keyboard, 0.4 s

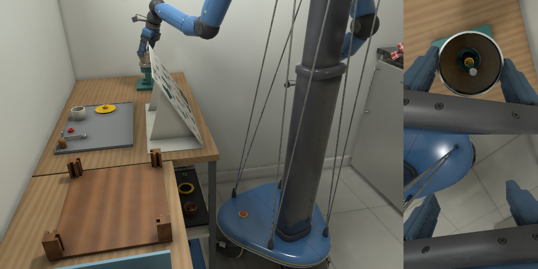R 482 680 1428, -5 99 9, 19 -8 98, 94. L -282 395 1538, -36 93 12, 33 0 95, 85. Base. Camera 1420, -1 49 87, 100 2 0

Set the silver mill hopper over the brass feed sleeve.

L> f11 x10
